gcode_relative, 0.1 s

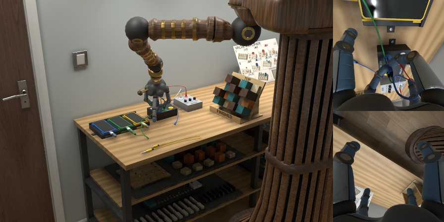R 411 -496 283, 0 0 -100, 0 100 0, 195, tips 0 -110 179, 109 0 179, 0 109 179, -109 0 179. L 624 432 72, 23 -13 -97, 52 86 1, 6, tips 0 12 163, 116 0 177, 0 -13 163, -115 0 177. Base. Camera -1331 1165 938, 85 -34 -39, -38 -93 -1

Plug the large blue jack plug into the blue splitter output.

T2 G91 G1 X-0.1 Y0.0 Z-2.0 A0.0 B0.0 C0.0 S0.0
